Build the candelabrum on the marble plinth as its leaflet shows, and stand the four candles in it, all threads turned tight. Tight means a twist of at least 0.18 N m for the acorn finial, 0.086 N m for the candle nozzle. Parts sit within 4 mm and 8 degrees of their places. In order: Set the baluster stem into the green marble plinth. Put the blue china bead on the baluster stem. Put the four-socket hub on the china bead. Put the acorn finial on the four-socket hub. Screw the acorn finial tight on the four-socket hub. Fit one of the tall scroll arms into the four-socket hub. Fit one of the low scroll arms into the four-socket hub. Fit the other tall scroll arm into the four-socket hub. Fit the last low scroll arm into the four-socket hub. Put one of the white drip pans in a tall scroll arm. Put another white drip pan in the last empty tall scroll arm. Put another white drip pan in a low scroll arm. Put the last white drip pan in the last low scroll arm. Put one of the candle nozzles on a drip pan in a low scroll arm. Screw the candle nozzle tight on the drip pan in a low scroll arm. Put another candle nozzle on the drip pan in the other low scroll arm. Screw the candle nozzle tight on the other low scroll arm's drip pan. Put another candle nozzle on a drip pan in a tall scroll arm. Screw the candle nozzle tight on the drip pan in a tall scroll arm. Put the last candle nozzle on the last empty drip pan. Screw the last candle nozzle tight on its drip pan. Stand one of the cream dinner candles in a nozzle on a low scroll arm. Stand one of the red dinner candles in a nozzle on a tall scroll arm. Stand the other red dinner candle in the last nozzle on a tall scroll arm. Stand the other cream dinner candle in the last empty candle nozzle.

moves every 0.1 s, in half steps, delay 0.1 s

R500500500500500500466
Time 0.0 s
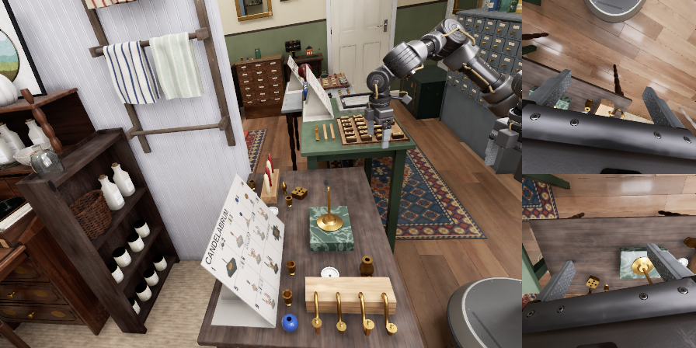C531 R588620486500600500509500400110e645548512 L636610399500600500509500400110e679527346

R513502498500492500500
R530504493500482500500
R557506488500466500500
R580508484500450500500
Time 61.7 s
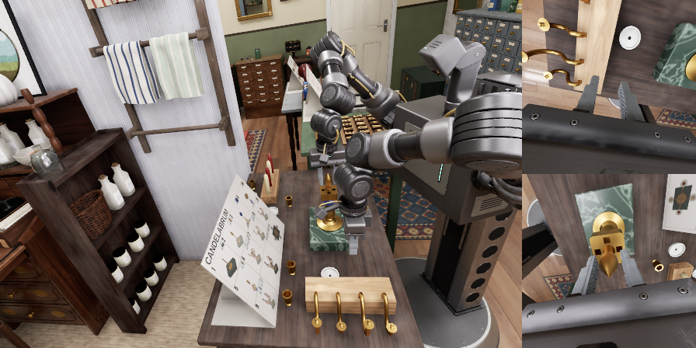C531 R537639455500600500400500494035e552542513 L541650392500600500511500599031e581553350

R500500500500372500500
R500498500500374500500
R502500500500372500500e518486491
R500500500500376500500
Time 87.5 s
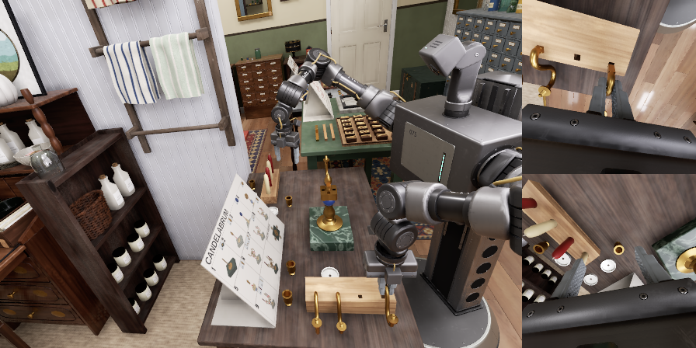C531 R506646517500600500586500448076e547561561 L558668370500600501600500491011e590572324

L489448583500456500500e469454559
L488450608500444500500e457452579
L488450620500438502500e455452591
L487448624502436502500e460454596
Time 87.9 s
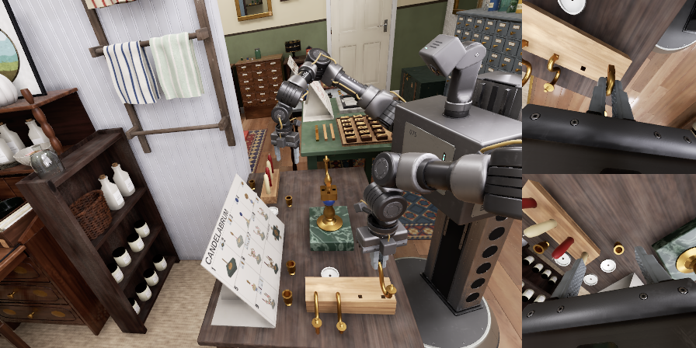C531 R506646516500600500586500448076e547561561 L556658385500600500598500518011e584563335

L487448624502434502500e463458599
L487448624502434500500e469462602
L488450622502434500500e475466603
L488448622502434502500e483470605
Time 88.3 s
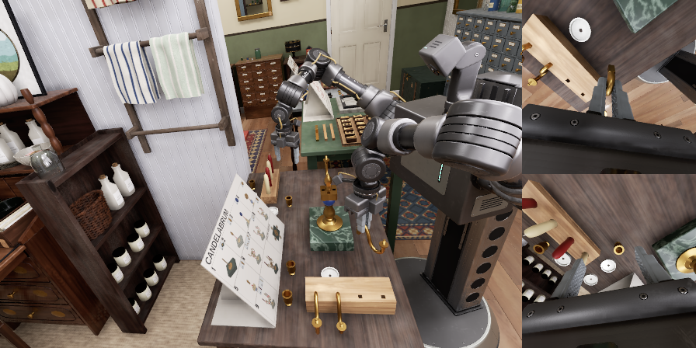C531 R506646517500600500586500448076e547561561 L553647410499600500581501559011e577555356

L488448622502436502500e487474605
L488450620502436502500e490478606
L486450617502436502500e494482607
L488458608502442502500e498488599
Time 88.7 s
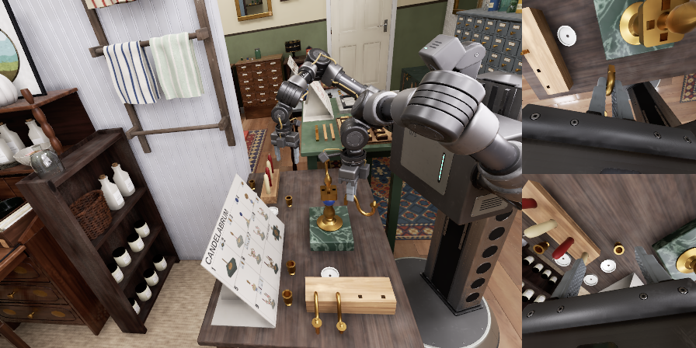C531 R506646517500600500586500448076e547561561 L550637434498600500547501588011e573549377

L491474592502452500500e497496583
L495496562502468500500
L496518530502482500500
L499524506
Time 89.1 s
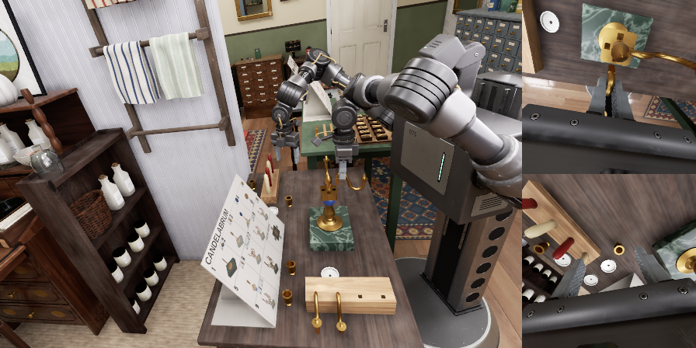C531 R506646517500600500586500448076e547561561 L548631453497600500515500599011e573548394

L500516498
hold
hold
hold
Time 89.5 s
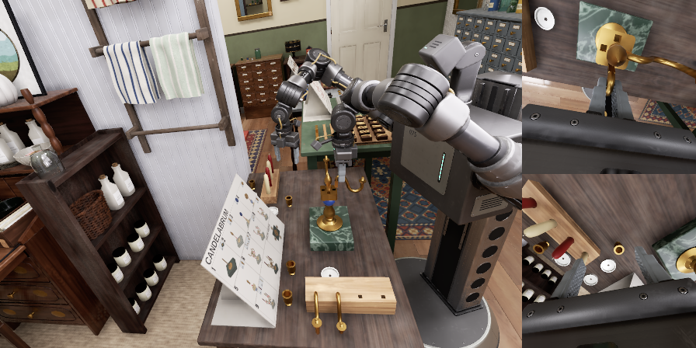C531 R506646517500600500586500449076e547561561 L548635454497600501513500599011e571550395

L498500498
L496502499
L494504501500500502500
L493506503
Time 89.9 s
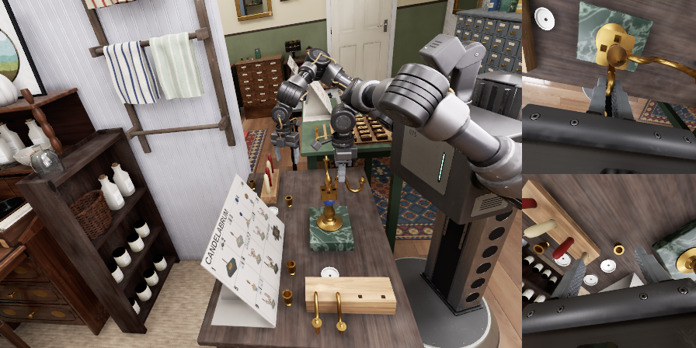C531 R506646517500600500586500448076e547561561 L548635453497600501513500599011e571550395

L494508501
L496510499
L498512500
L500512500
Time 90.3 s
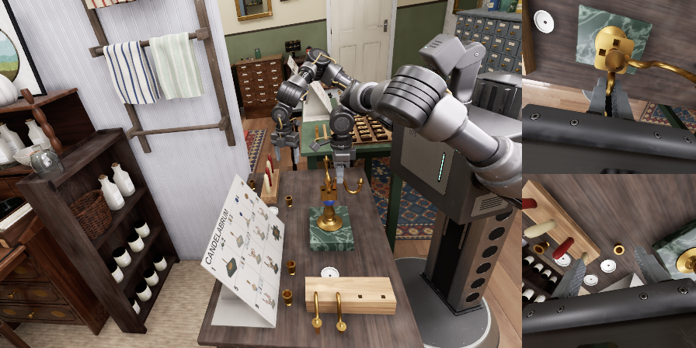C531 R506646517500600500586500448076e547561561 L546637454496600500513500599011e570551395

L500510500500502498500
L500510500
L500510500499500496500
L500510500499500496500
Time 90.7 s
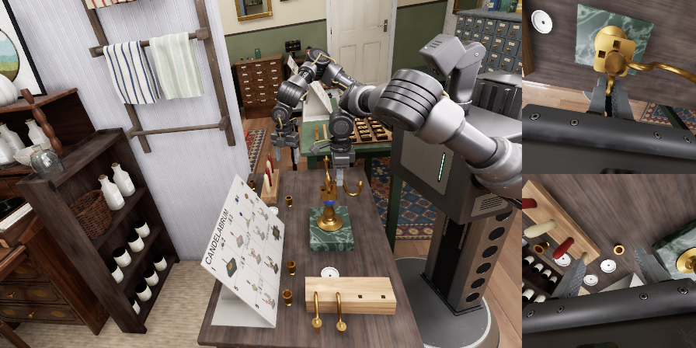C531 R506646517500600500586500448076e547561561 L546639454496600501514500599011e568553396

L500510500499500494500
L500510500
L500512500499500496500
L500512500
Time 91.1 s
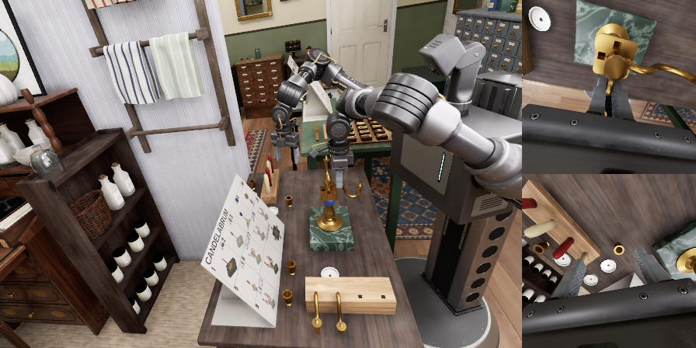C531 R506646517500600500586500448076e547561561 L546641454500600500513500599011e567554396

L500510500500500498500
L500504500500500498500
hold
hold
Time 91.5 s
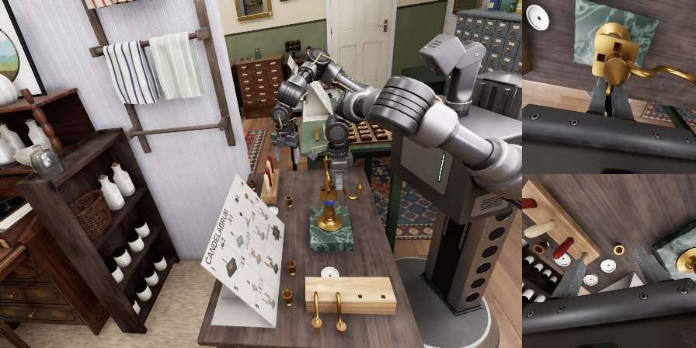C531 R506646517500600500586500448076e547561561 L546643454501600500513500599011e566556397

L502502500500500500512
hold
L500502500
hold
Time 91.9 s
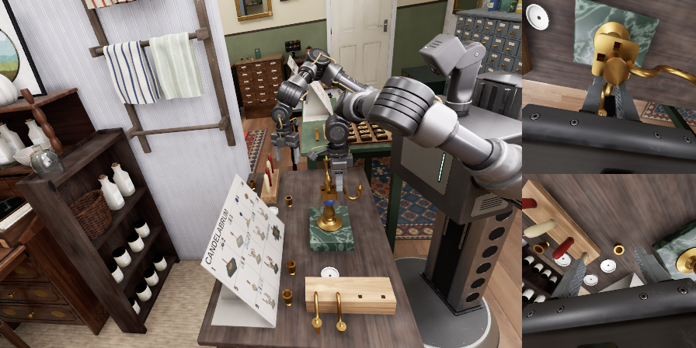C531 R506646517500600500586500448076e547561561 L546643454501600500513500599023e566556397

L500496500
L500478500
L500458498500500500508
L499440484500508500500
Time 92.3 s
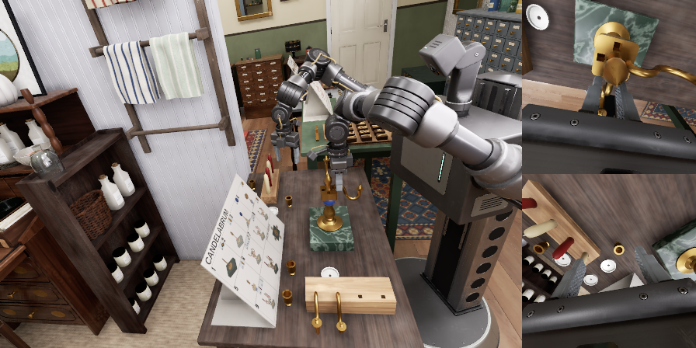C531 R506646517500600500586500448076e547561561 L546642454502600500513500599023e567555397

L494438464500518500500
L489472427500536500500
L487516394502550500500e512492413
L485544375502560500500
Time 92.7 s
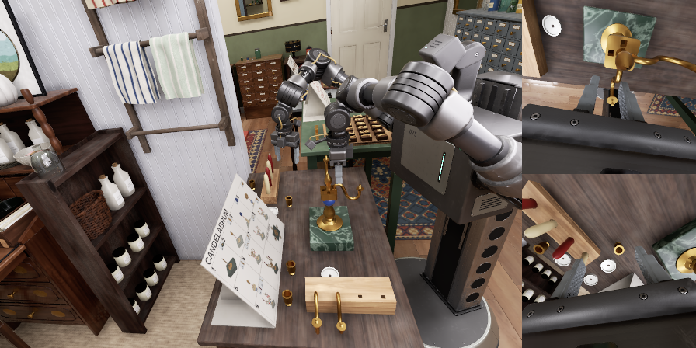C531 R506646517500600500586500449076e547561561 L545632447501600499526500597031e572549391

L481548370502564500500
L475548373500566500500
L468548376500566500500
L457548382500566500500
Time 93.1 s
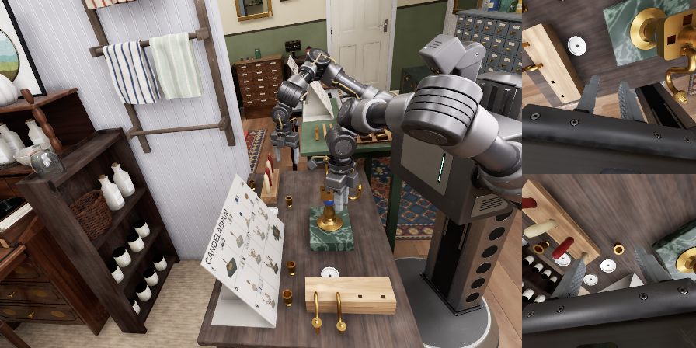C531 R506646517500600500586500449076e547561561 L541641422501600500564499577031e573551371

L447550382500566500500
L438548387500566502500e498526457
L429548391500566502500e489538463
L423546400500564502500e477558461
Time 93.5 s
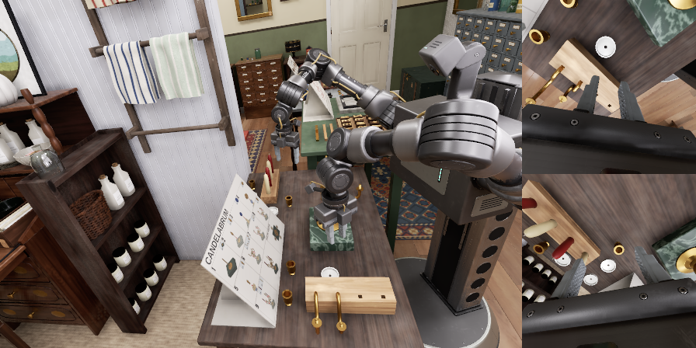C531 R506646517500600500586500448076e547561561 L533650401501600500588499547031e573557358

L422548404500562502500e470572464
L430548416500554502500e472566474
L445546433500544502500e476556485
L468542464500526502500e480550488
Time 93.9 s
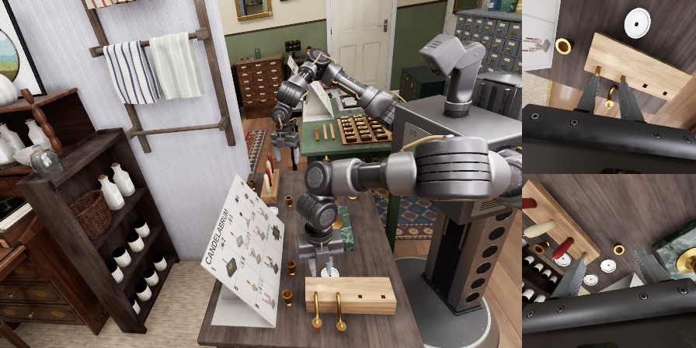C531 R506646517500600500586500448076e547561561 L517661379500600500600500501031e569569351

L488538488e485538491
L498526500e491524494
hold
L500500502500500500500
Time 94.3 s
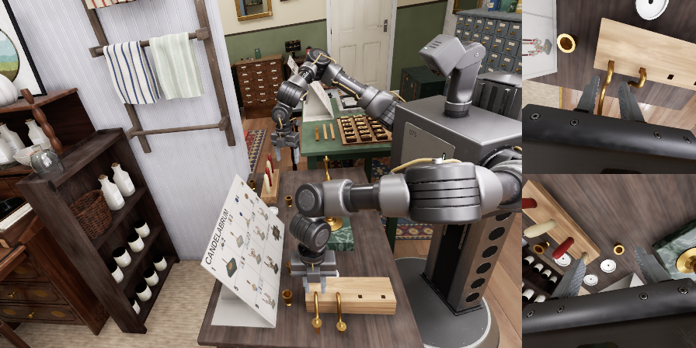C531 R506646517500600500586500448076e547561561 L513669374500600500599500490031e566577349

hold
hold
L500510500
L502522500498502500500
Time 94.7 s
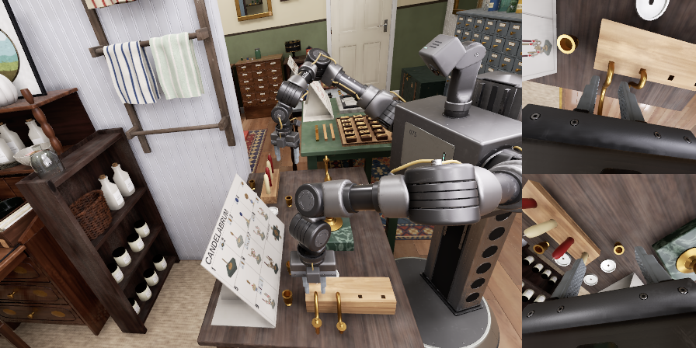C531 R506646517500600500586500448076e547561561 L513669374500600500599500490031e566577349

L502534500
L500540502
L500538502
L500530500500500500469
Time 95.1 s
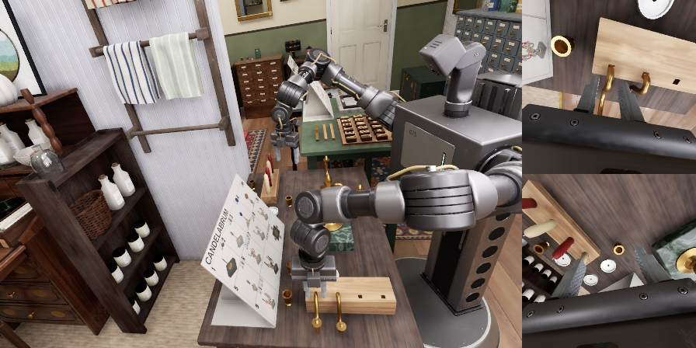C531 R506646517500600500586500448076e547561561 L513675374500600499599500489031e564581349

L500516500
hold
hold
hold
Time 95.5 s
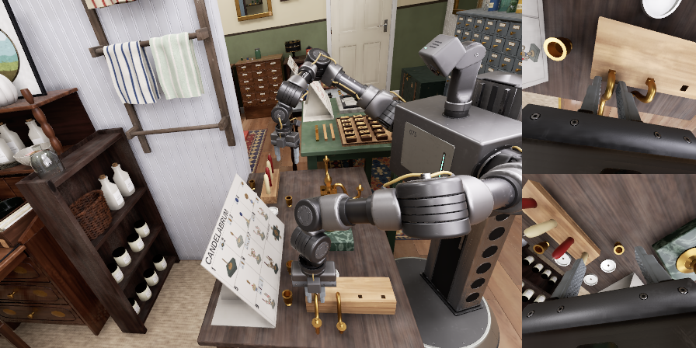C531 R506646517500600500586500448076e547561561 L513679374500600499599499489017e563584349

hold
L500496500
L500480500
L500460500
L502442502
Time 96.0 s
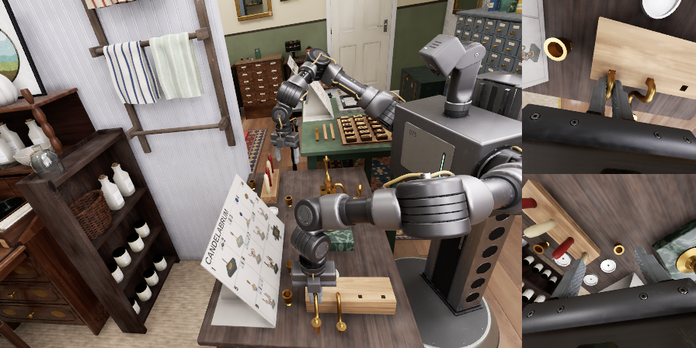C531 R506646517500600500586500448076e547561561 L513678374501600499599499489011e563583349

L503438505
L507438520
L513440539
L524442569502500500500
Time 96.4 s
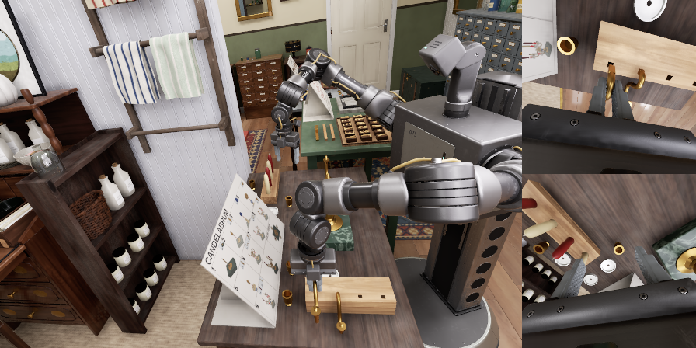C531 R506646517500600500586500448076e547561561 L513668375500600499599500489011e566576350

L533442596
L540442613
L541442617502502498500
L541440617
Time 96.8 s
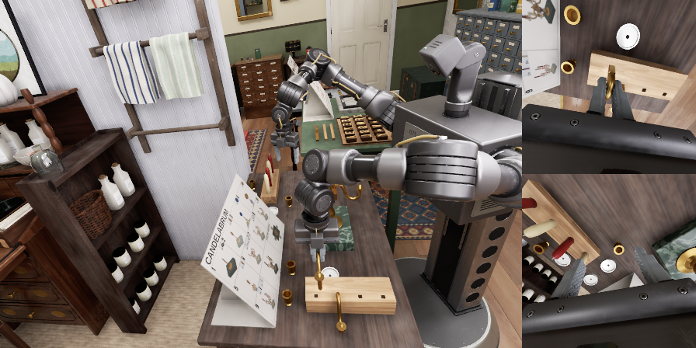C531 R506646517500600500586500448076e547561561 L519655393500600500599500489011e567568356

L541440617502502498500
L541440617
L539440617502502500500e512450579
L539440617e521444585
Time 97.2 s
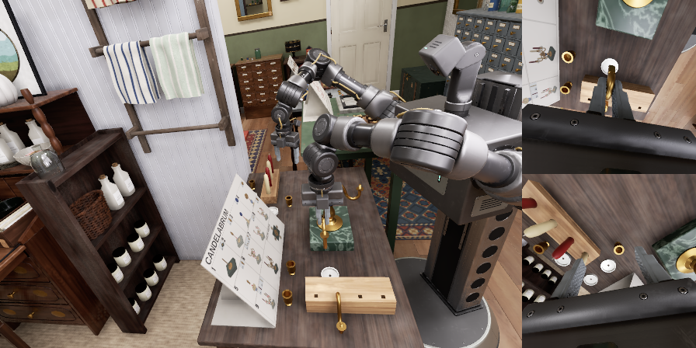C531 R506646517500600500586500448076e547561561 L527643416500600502599500488011e566561368

L538444611e521452583
L535458596502500498500e512474569
L527476576e505488552
L514504543e495504528
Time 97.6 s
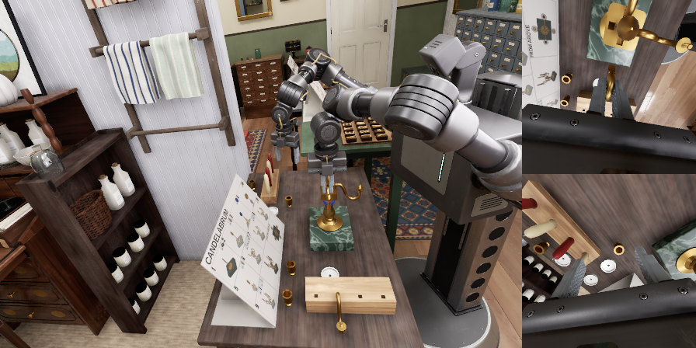C531 R506646517500600500586500448076e547561561 L534633436500600502599500487011e570552385

L505524517e488512510
L502524502
hold
hold
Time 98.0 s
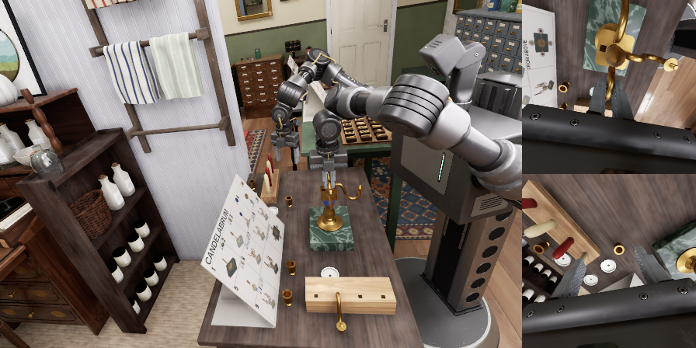C531 R506646517500600500586500449076e547561561 L536635444501600503599499487011e568553388

hold
L500500500
L500502502
L499504506
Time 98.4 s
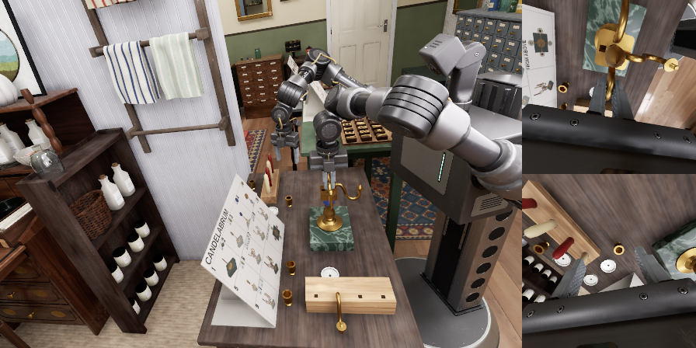C531 R506646517500600500586500448076e547561561 L536635444501600503599500487011e568554388

L501506508502502500500
L501508508
L501510504
L500510500
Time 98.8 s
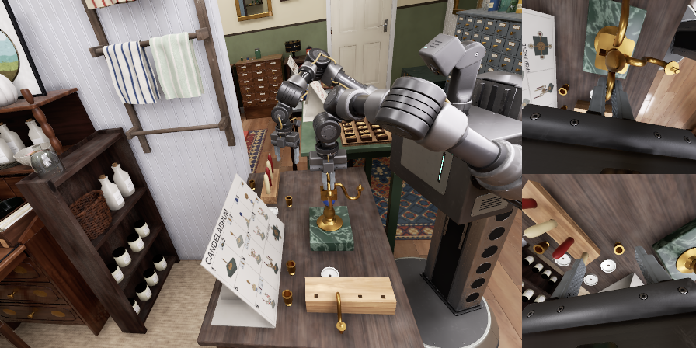C531 R506646517500600500586500448076e547561561 L536637446501600504599500486011e567555389

L500510500498500502500
L500510500
L502510500496500501500
L502510500
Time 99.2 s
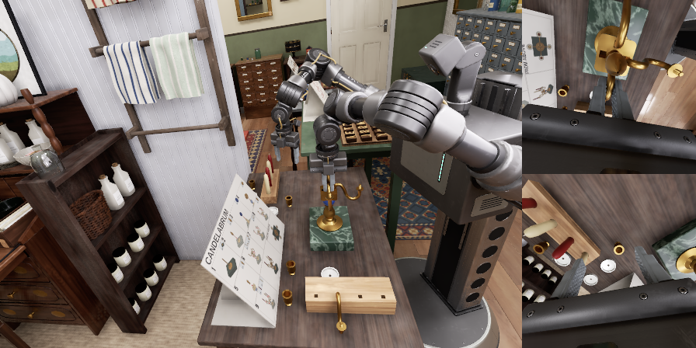C531 R506646517500600500586500448076e547561561 L536639446500600504599500486011e566556389

L500510500496500501500
L500510500494500501500
L500510500
L500510500
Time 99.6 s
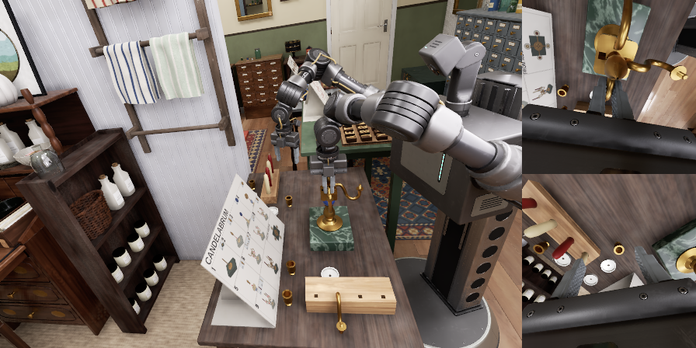C531 R506646517500600500586500448076e547561561 L536641446500600501599500486011e566556392

L502512500498500500500
L502510500496500501500
L500506500
hold
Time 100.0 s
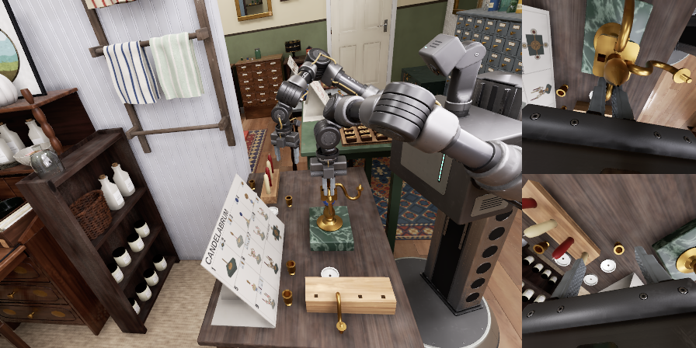C531 R506646517500600500586500448076e547561561 L536643446500600499599500486011e565557393

hold
hold
L500500500
hold
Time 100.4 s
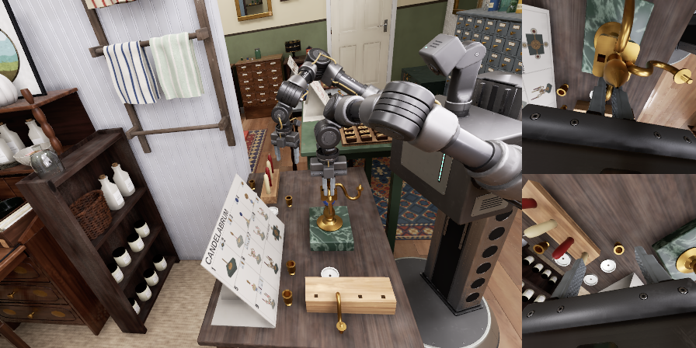C531 R506646517500600500586500449076e547561561 L536643446499600498599500486011e565557394

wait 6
L500500500500500500512
hold
hold
hold
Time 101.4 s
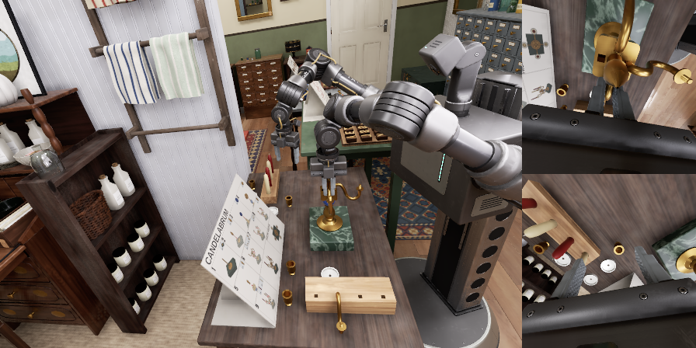C531 R506646517500600500586500448076e547561561 L536643446499600498599500486013e565557394

L500496500
L500480500
L500460498500498500508
L495440493500488500500
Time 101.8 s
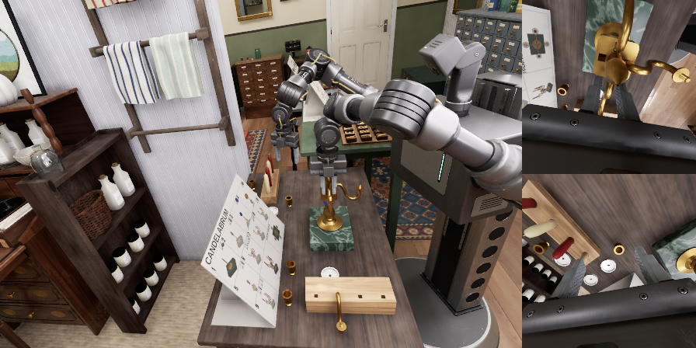C531 R506646517500600500586500448076e547561561 L536641446499600498599500486029e566556394

L485438483500474500500
L468466464502452500500e517480487
L455502447502432500500e498502475
L448524440502420500500
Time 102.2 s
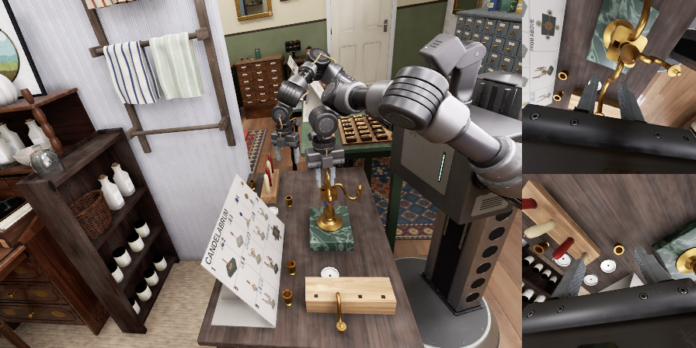C531 R506646517500600500586500448076e547561561 L532632442500600498599501510031e570551393

L447530437500418502500e479526470
L449532438500418502500e482522474
L450530438500418502500
L456528439500418502500
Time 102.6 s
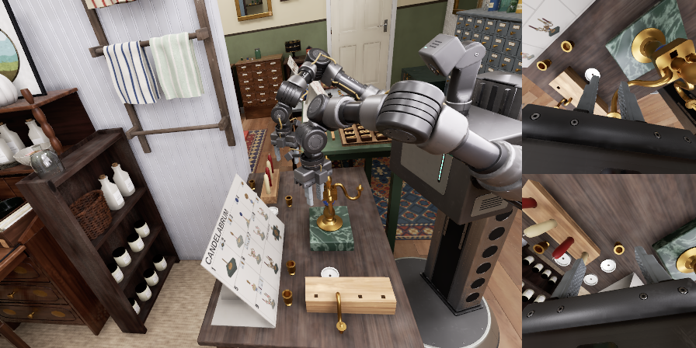C531 R506646517500600500586500449076e547561561 L521638429500600499578501562031e566555387

L461530436500418502500e486528467
L469532435500418502500e493520462
L479530435500418502500
L488528435500418502500
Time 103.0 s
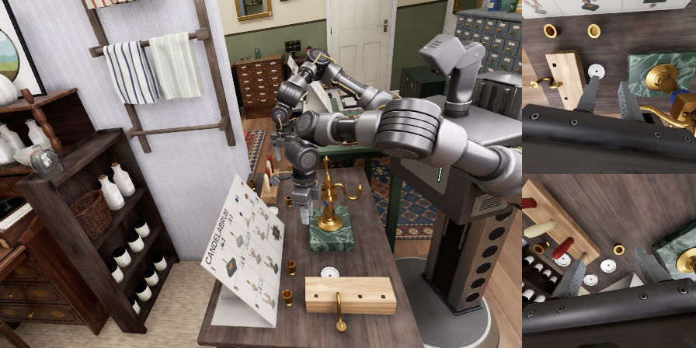C531 R506647517500600500586500448076e547561561 L515643418500600499539501592031e563561380

L494530432500418502500e502518445
L503530429502416500500e507514442
L511530431502416500500
L521530431500416500500
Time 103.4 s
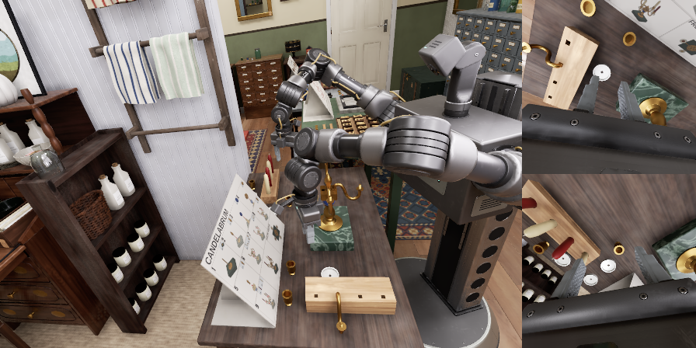C531 R506646517500600500586500449076e547561561 L514650403500600500475500597031e563565369

L527530430500418500500e517516430
L532528427500418500500e525508431
L536528427500418500500e528514428
L538528428500418500500e528526426
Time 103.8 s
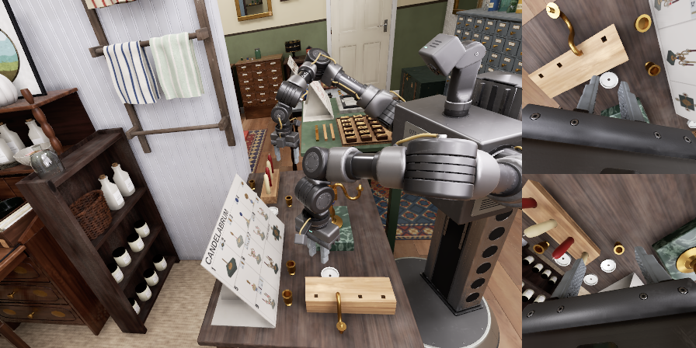C531 R506646517500600500586500449076e547561561 L519656389500600500427500568031e567569355

L535532429500420500500e530530428
L532536437500426500500
L526538448500440500500
L516538470500464500500
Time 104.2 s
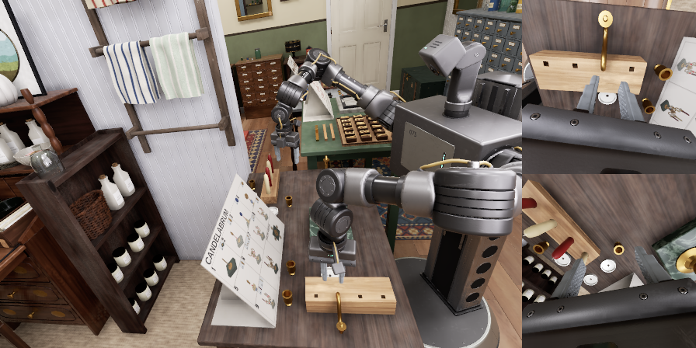C531 R506646517500600500586500448076e547561561 L526663375500600500402500522031e572575341

L506536489
L502524500
L500510500498500500500
hold
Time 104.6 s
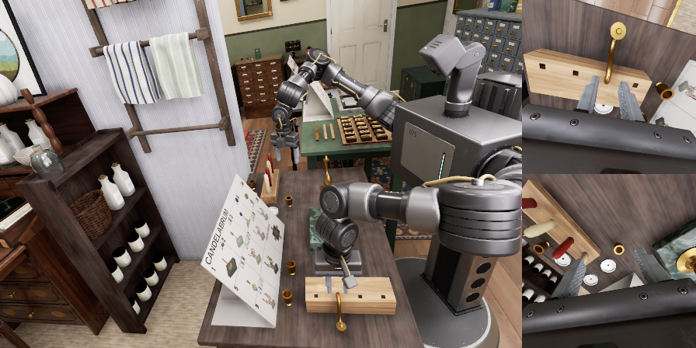C531 R506646517500600500586500448076e547561561 L527669373500600500401500511031e573580336

hold
L500500500
L500510500
L502522498
